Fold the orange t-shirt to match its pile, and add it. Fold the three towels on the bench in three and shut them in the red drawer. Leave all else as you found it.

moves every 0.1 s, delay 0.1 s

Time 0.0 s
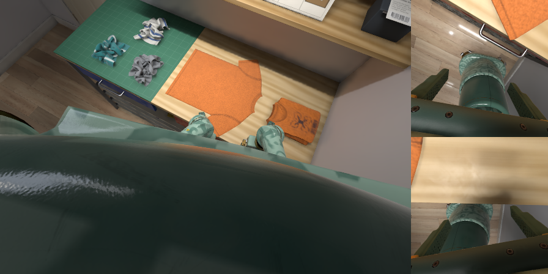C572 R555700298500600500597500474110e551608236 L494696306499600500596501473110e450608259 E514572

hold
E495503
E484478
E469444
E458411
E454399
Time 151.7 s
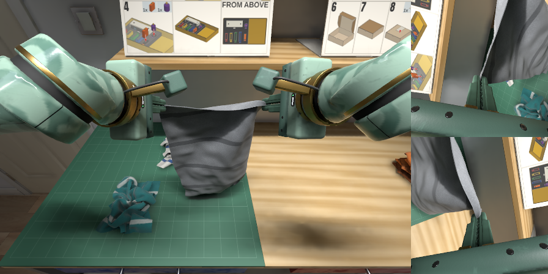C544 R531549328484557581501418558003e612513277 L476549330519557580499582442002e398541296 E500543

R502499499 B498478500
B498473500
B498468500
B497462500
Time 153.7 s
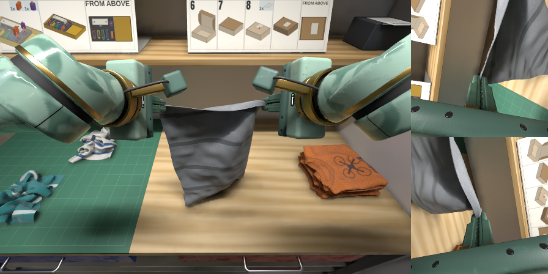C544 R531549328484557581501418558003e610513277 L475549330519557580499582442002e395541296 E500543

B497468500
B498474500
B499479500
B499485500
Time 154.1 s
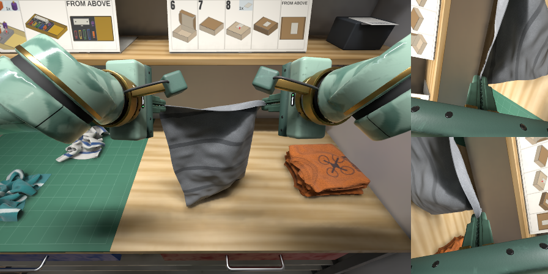C543 R531549328483557581501418558003e611513277 L475549330518557580499582442002e396541296 E500543

B499491500
hold
hold
hold
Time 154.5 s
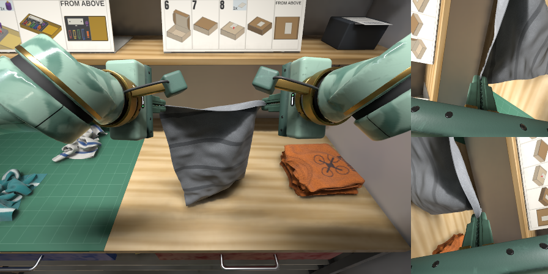C543 R531549328483557581501418558003e612513277 L475549330518557580499582442002e397541296 E500543

hold
hold
hold
hold
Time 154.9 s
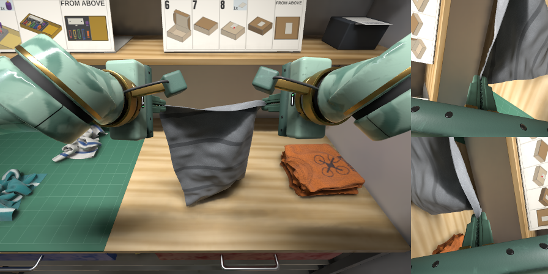C544 R531549328484557581501418558003e612513277 L475549330519557580499582442002e397542296 E500543

R498500506 L498500506
R497500514 L496500514
R495500523 L494500523
R494499529 L493499528
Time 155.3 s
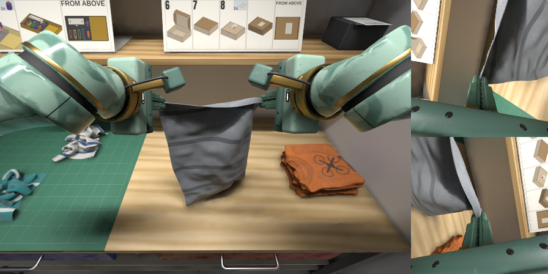C543 R530549332484557580501419558003e611514278 L474549334518557580499582442002e397543296 E500543

R494500531501500500500 L493500530
R495500532 L494499531
R496500532 L495500531501500499500
R497500531 L496500531
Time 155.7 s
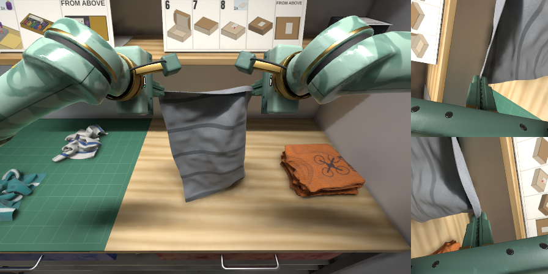C544 R528549346484557581501419558003e607517283 L472549347518557580499581442002e397548295 E500543

R498501532 L497500533
R500502534 L499501534
R501505535501500500500 L500505535
R502508533 L500508533
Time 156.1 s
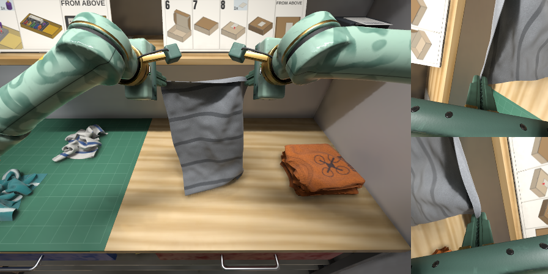C544 R527551360484557581501418558003e604520287 L471550361519557580499581442002e399551296 E500543

R501512521500500500500e493505506 L500513520
R500517506499500500500e497504503 L500517505499500500500
R500523492497500500500e502510501 L500523491497500500500
R500529483496500500500e504512500 L500529483496500500500
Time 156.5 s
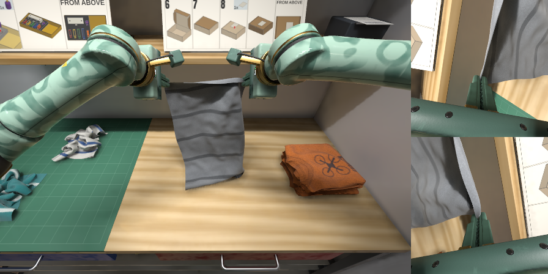C544 R527557367484558580501419559003e601523290 L471557368518558579499581441002e402555296 E500543

R500529480495500500500 L500530481496500500500
R500527480495500500500 L499528480495500500500
R500526478495500500500 L500526478494500500500
R500525477495500500500 L500524477494500500500
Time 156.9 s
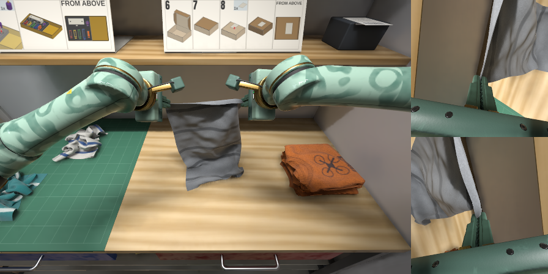C544 R527571358484564575501424565003e603529290 L471571359519564574499576435002e398562292 E500543

R500524476495500500500 L500523476495500500500
R500523476495500500500 L500524475495500500500
R500523475495500500500 L499523475495500500500
R500523474494500500500 L500522475495500500500
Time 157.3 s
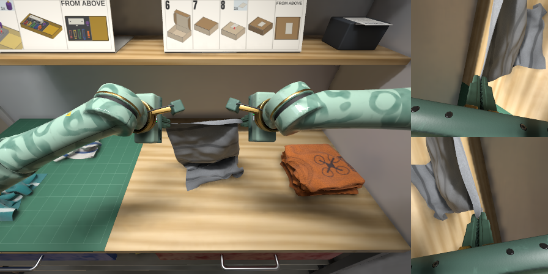C544 R527580349484568571501428570003e605532289 L471580350519569570499572430002e395565290 E500543

R500523474494500500500 L500523474494500500500
R500523475494500500500 L500523474494500500500
R500523475493500500500 L500523475493500500500
R500524475492499500500 L500524475492500500500
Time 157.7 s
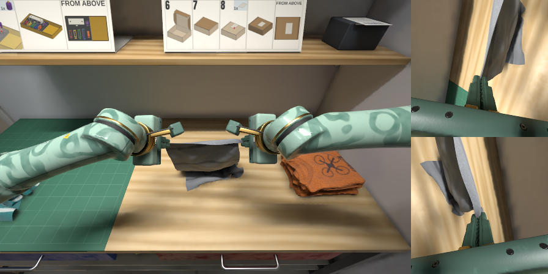C544 R527590339483574565502434575003e606535288 L470590339519574565499566425002e393568286 E500543

R500523475492499500500e500505500 L500523475491501500500
R500523474492500501500 L500523475492501500500
R499523474492500501500 L500523474492500499500
R500523474491499501500 L500522473492500499500
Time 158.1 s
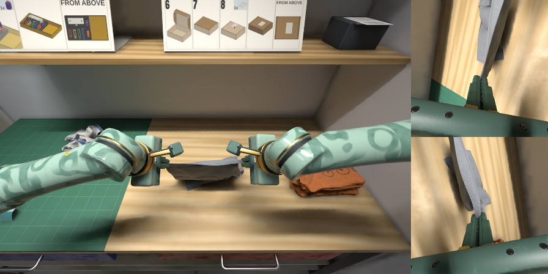C544 R527600328482581556502443582003e607538288 L470600329519581556499557418002e391571283 E500543

R500523473491499500500 L499522473491501499500
R500522473492500500500 L499522473491501500500
R499521474492500501500 L500522474492500500500
R500521474492499501500 L500521473492500500500
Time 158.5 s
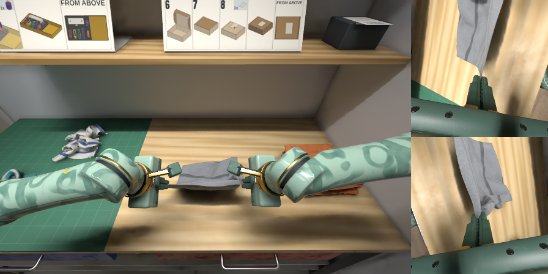C544 R527610317481587546502454589003e607543288 L470610317521587545499546411002e389575279 E500543

R500521472491499501500 L500520472491501499500
R500520471491500501500 L499520472490501499500
R500520471490500501500 L499520471489500499500
R500519471489499501500 L500519470489500499500
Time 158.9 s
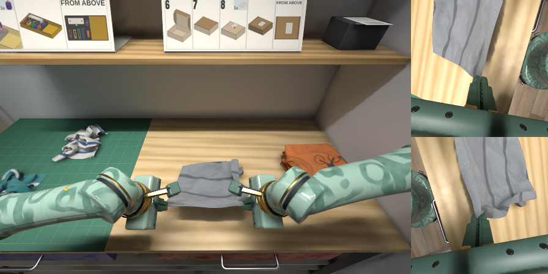C544 R526619305480592534502466594003e608548287 L470619306522592533498534406002e387578275 E500543

R500518471488499502500 L500518471488500498500e497508488
R500518470488500502500 L500518470488500498500
R500517470488500502500 L500517470488501499500
R500517469488500502500 L500517470489501499500
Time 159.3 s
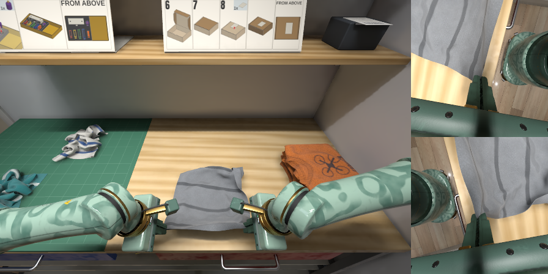C544 R526627292477596518502482598003e608553285 L470627293524596517499518402002e386581271 E500543

R500515472489500501500 L500515472489500499500
R500512476491500501500 L500512475491500499500
R500509481493499501500e500504499 L499509481493500499500
R500506487495499501500 L499506487495500499500
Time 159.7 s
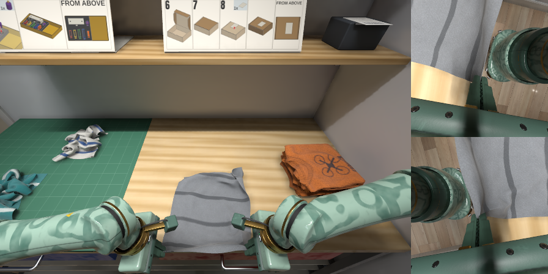C544 R526633281475597504502497600003e609558284 L470633282525597503499504400002e385583267 E500543

R500503493 L500503493
hold
L500500499499500500500
hold
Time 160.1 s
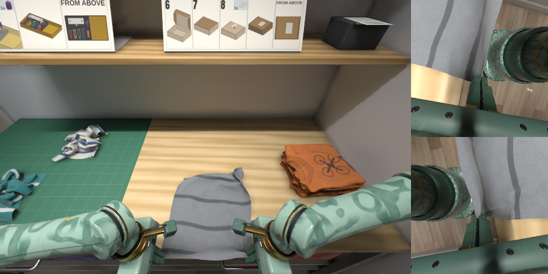C544 R526635279474597501501500600003e609558283 L470635280526597500499500400002e384584265 E500543

hold
R501493506502501500500 L500493506503500500500
R502486512505501499500 L499486512505500501500
R502479518507500498500 L498479519508500502500
